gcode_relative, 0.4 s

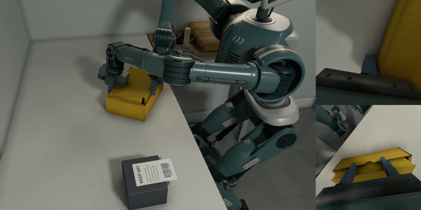R 391 20 88, 8 -5 -100, 42 91 -1, 70. L 572 -28 24, 17 -8 -98, -89 41 -19, 0. Base. Camera 508 917 718, -11 -77 -62, -99 11 3

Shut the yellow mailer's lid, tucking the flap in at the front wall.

T1 G91 G1 X-7.5 Y3.7 Z20.9 A-2.0 B-4.4 C0.2 S69.8
